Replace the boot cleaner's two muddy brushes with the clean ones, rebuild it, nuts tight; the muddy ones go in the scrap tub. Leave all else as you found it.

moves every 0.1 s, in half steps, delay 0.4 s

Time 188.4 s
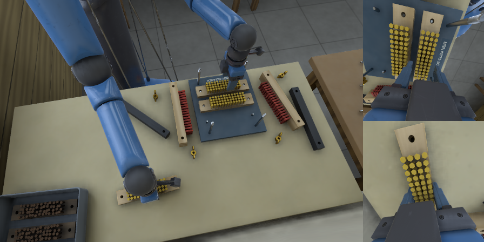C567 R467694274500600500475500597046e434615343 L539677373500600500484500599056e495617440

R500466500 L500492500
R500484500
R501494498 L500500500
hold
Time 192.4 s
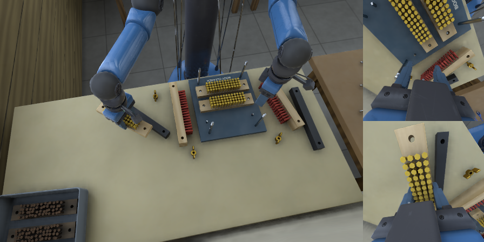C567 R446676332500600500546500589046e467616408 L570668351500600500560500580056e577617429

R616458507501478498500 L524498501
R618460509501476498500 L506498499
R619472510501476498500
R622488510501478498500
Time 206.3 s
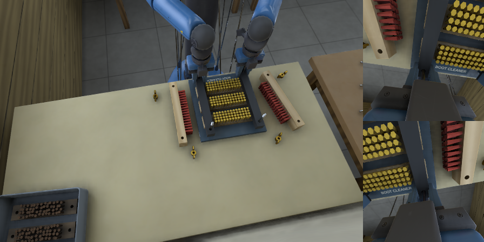C567 R510684380500600500401500484027e460616441 L555684387500600500401500484027e586616461

R500500500500500500540 L500502500500500500540
R500500500500500500540 L500502500500500500540
R500500500500500500540 L500502500500500500540
R500500500500500500533 L500500500500500500536
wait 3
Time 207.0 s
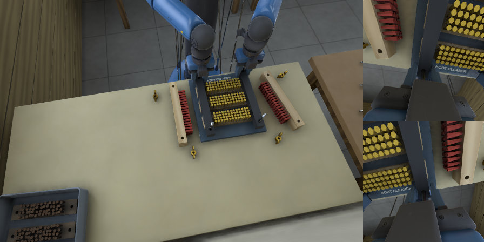C567 R510684379500600500401500484042e460616441 L555684387500600500401500484040e586616461

hold
R500494500 L500492500
R500480500 L500476500
R497460498 L504452498
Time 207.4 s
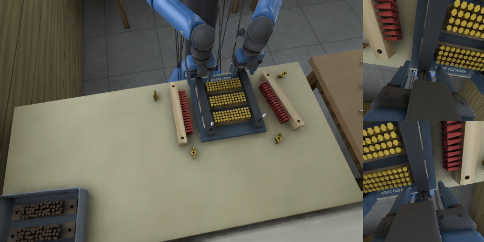C567 R510684379500600500401500484075e460616441 L555684387500600500401500484075e586616461

R492430494 L513420493501498498500
R487412484 L522404485501496498500
R478416473 L530416478500494500500
R473436463 L534444476500492500500
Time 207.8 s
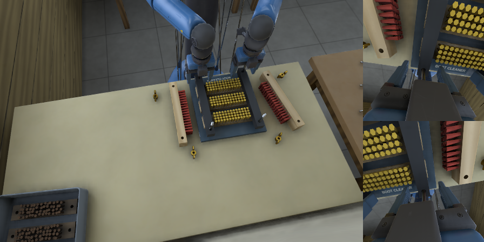C567 R510682379500600500401500484075e460616441 L555682387500600500401500484076e586616461

R472468461 L535480474500492500500
R469504458 L541514471501492498500
R461540452 L557544460501490498500
R458564444 L572562450500486500500
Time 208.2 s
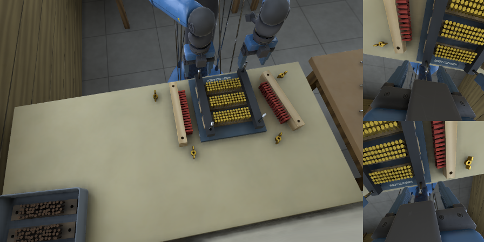C567 R507665376500600500401500484075e462616441 L560663384500600500402500481076e584617460

R456572443 L578568447498484499500
R461564446 L571562452498486499500
R471544462 L550544466498490499500
R483526479 L529524479
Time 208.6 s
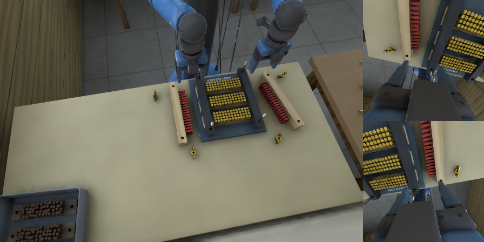C567 R500665366500600500401500484075e467617438 L570665377500600500403500474076e580617456

R493510492 L513510493
hold
hold
hold
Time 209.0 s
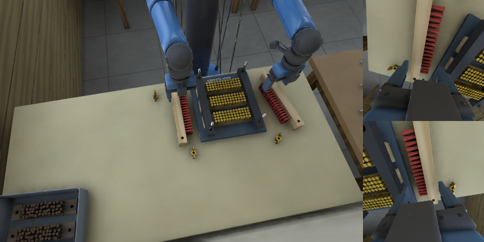C567 R492678355500600501401500484075e470618432 L584678367500600500407500464076e578618447

R500508500 L498508499
R500518500 L498518499
R500532500 L500530500
R500538500 L500538500500498500500
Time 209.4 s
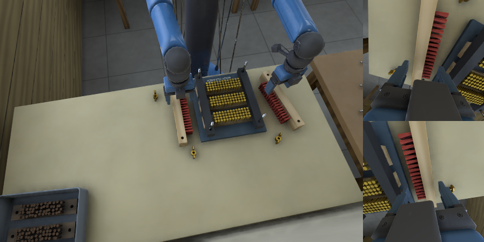C567 R491679354500600500401500484075e471618432 L586680366500600500407500464076e578618446

R499532502 L500532500
R500522500 L500520500500500500500
R500510500 L499510502
R500502500
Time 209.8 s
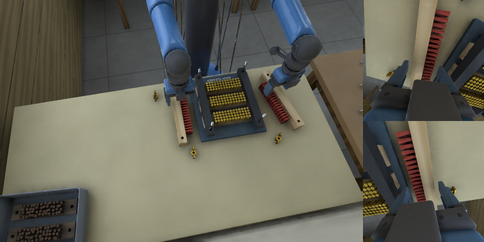C567 R491684354500600500401500484075e471618431 L586684366500600500407500464076e578618446

hold
hold
R500500500500498500472 L500500500500500500472
hold
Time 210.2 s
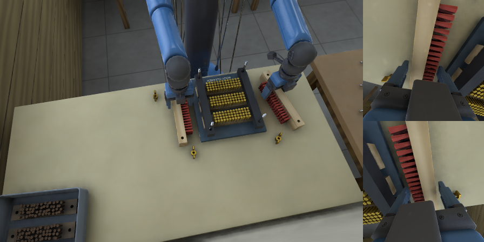C567 R491689354500600500401500484075e471618431 L586689366500600500407500464076e578618445

hold
hold
hold
hold
R500496500 L500496500
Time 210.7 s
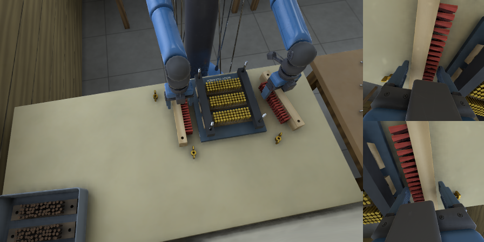C567 R491689354500600500401500483075e471618431 L586689366500600500407500464067e578618445

R500486500 L500484500
R500470500 L500468500
R500446500 L500446500
R502426501 L497424500
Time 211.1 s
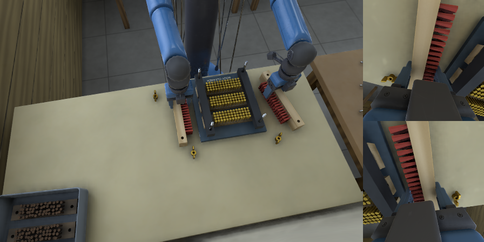C567 R491689354500600500401500483056e471618431 L586689366500600500407500464057e578618445

R509412505 L486412502500504500500
R522408507 L469412504500508500500
R541410512 L444418507500514500500
R558416517 L423426508500518500500
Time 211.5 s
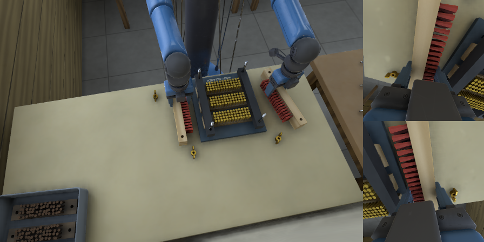C567 R491683354500600500401500483056e471618431 L586682366500600500407500464057e578618446

R565436521 L417438509500520500500
R564460519 L423454508499518502500
R550486514 L443480504499514502500
R534504509 L465502503500508500500
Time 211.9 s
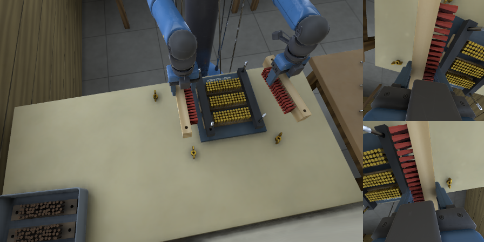C567 R496663356500600500401500484056e471618431 L579663367500600500405500469057e578618446

R516506505 L483506502500504500500
R504500501
hold
hold
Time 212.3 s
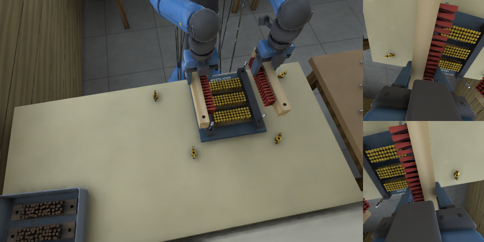C567 R508654360500600500401500483056e472618427 L563654369500600500402500482057e578618444

R510498503 L488498499
R522500505 L477500497
R525502504 L475502496
R522502505 L478502495
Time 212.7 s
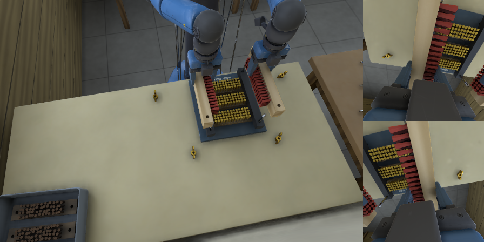C567 R510655360500600500401500483056e472618427 L561655369500600500401500484057e578618443

R516504502 L485504496
R507506501 L493506499
R502512501 L497512500
R500518503 L499516502497500500500
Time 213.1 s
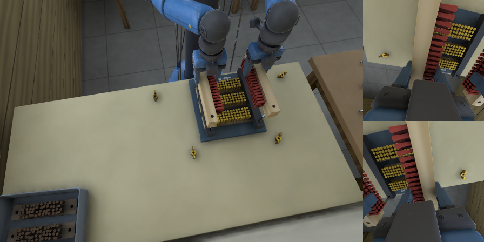C567 R515656361500600500401500484056e473618426 L556656368500600500401500484057e578618442

R502520501 L502520501
R502520501498498499500 L502522501
R499516502 L502516501500498500500
R500508500 L500508500
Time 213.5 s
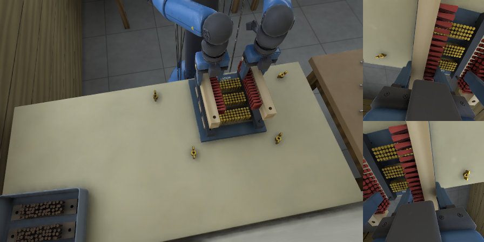C567 R516658361500600500401500483056e473618425 L555658368500600500401500484057e578618442

R500504500499502502500 L499504502500502500500
R497504500500504500500 L499504502500504500500
R498502499 L500504500
R500500500500500500500 L501500498500498500500
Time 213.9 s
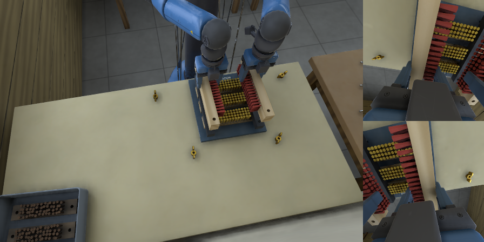C567 R516663361500600500401500483056e472618427 L555663367500600500401500483057e578618443

L500498500
hold
hold
hold
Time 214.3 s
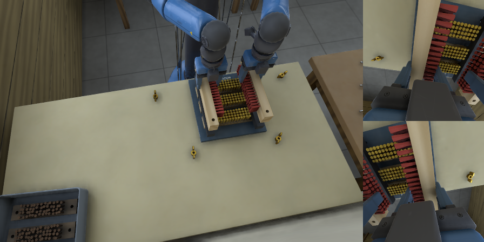C567 R516664361501600500401501484056e472618427 L555664368500600500401500484057e578618443

hold
R500508500 L500508500
R500520500 L499522502
R500532500 L500532503
R500536500 L500534500
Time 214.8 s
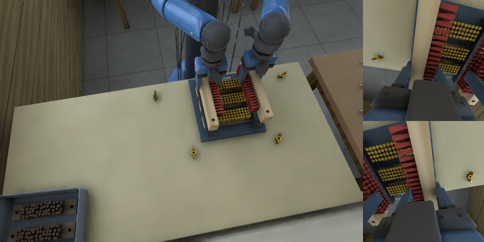C567 R516664361500600500401500484056e472618427 L555664368500600500401500484057e578618443

R500528503 L500528500
R500516503 L500516500
R500506500 L500506500
hold
